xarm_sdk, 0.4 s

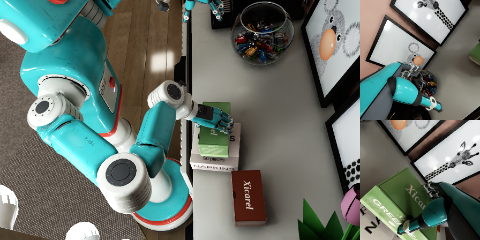R 350 -93 136, 11 -1 -99, 99 -7 11, 63, tips 9 -10 80, 14 72 80, 3 68 83, -8 69 80, -19 66 69. L 336 83 311, 0 0 -100, -100 0 0, 63, tips 10 8 81, 14 -69 82, 3 -70 83, -8 -70 80, -19 -69 68. Camera 384 -435 775, -16 48 -86, 99 4 -16
right.set_servo_cartesian([350.1, -93.2, 136.0, 173.8, -0.1, 86.1])
right.set_gripper_position(850)
right.move_thumb(9.0, -9.8, 80.3)
right.move_index(13.8, 72.0, 80.1)
right.move_middle(2.9, 68.4, 82.7)
right.move_ring(-8.0, 68.6, 80.1)
right.move_little(-18.5, 66.3, 69.0)
left.set_servo_cartesian([336.0, 83.1, 311.3, 179.9, 0.1, -89.9])
left.set_gripper_position(850)
left.move_thumb(9.9, 7.6, 81.3)
left.move_index(13.9, -69.4, 82.1)
left.move_middle(2.6, -69.7, 82.7)
left.move_ring(-8.3, -70.2, 80.2)
left.move_little(-18.6, -68.7, 67.6)

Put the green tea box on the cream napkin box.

right.set_servo_cartesian([344.8, -103.2, 125.3, 174.1, 0.2, 85.9])
right.set_gripper_position(719)
right.move_thumb(9.0, -4.9, 81.3)
right.move_index(13.9, 72.7, 79.5)
right.move_middle(2.6, 62.6, 83.5)
right.move_ring(-8.4, 64.6, 80.6)
right.move_little(-18.5, 66.3, 69.4)
left.set_servo_cartesian([336.5, 83.6, 311.1, 180.0, 0.1, -90.0])
